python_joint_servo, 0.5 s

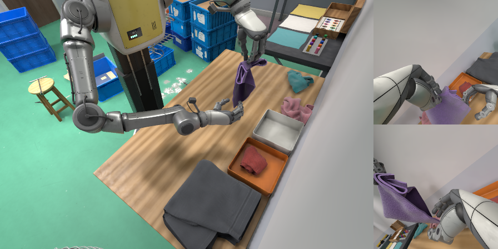R joints 45 35 -71 96 43 5 97, 616 93 1021, -27 95 -14, 96 28 0, 37, tips 14 25 134, 25 77 135, 7 78 135, -11 78 131. L joints 125 61 -126 131 54 -52 109, 616 139 1210, 8 0 -100, -100 1 -8, 0, tips 17 -44 134, 25 -61 135, 6 -59 135, -11 -54 132. Torso joints 823. Base. Camera 955 -396 1601, -51 36 -78, 64 76 -7
right.servo_j([0.793, 0.616, -1.237, 1.667, 0.750, 0.081, 1.688])
right.gripper.move(0.037)
right.move_thumb(0.014, 0.025, 0.134)
right.move_index(0.025, 0.077, 0.135)
right.move_middle(0.007, 0.078, 0.135)
right.move_ring(-0.011, 0.078, 0.131)
left.servo_j([2.190, 1.069, -2.193, 2.285, 0.944, -0.902, 1.897])
left.gripper.move(0.000)
left.move_thumb(0.017, -0.044, 0.134)
left.move_index(0.025, -0.061, 0.135)
left.move_middle(0.006, -0.059, 0.135)
left.move_ring(-0.011, -0.054, 0.132)
torso.move(0.823)
base.move(0.000, 0.000, 0.000)

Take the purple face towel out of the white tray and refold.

right.servo_j([0.798, 0.582, -1.243, 1.647, 0.753, 0.087, 1.683])
right.gripper.move(0.036)
right.move_thumb(0.014, 0.024, 0.134)
right.move_middle(0.007, 0.077, 0.135)
right.move_ring(-0.011, 0.078, 0.132)
left.move_thumb(0.019, -0.059, 0.128)
left.move_index(0.023, -0.050, 0.131)
left.move_middle(0.006, -0.055, 0.133)
